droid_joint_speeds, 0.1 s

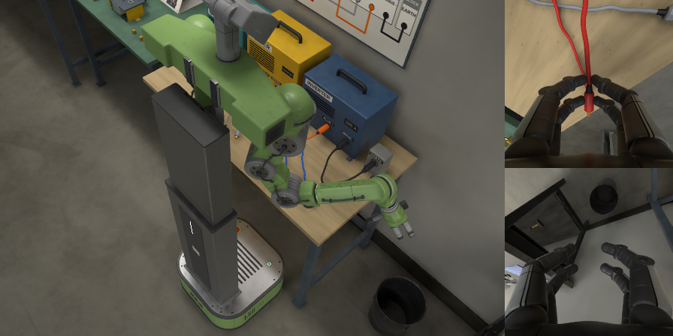R joints 54 -24 44 98 146 107 28, 333 -548 971, 29 -40 -87, 47 85 -23, 36, tips 18 -26 147, 18 26 146, -18 26 146, -18 -26 146. L joints 57 -32 51 94 132 131 117, 257 475 921, 7 12 -99, -74 -66 -13, 3, tips 19 9 148, 18 -10 147, -18 -12 146, -18 14 146. Torso joints 793. Base. Camera -558 -741 2337, 40 43 -81, 75 -67 1

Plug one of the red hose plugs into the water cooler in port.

[0.01, 0.00, 0.00, 0.00, 0.00, 0.00, 0.00, 0.71, 0.000, 0.000, 0.000, 0.000, 0.000, 0.000, 0.000, 0.000, 0.000, 0.000, 0.000, 0.000, -0.03, -0.08, 0.13, 0.20, 0.19, -0.17, -0.78, 1.00, 0.000, 0.000, 0.000, 0.000, 0.000, 0.000, 0.000, 0.000, 0.000, 0.000, 0.000, 0.000, 0.000, 0.000, 0.000, 0.00]
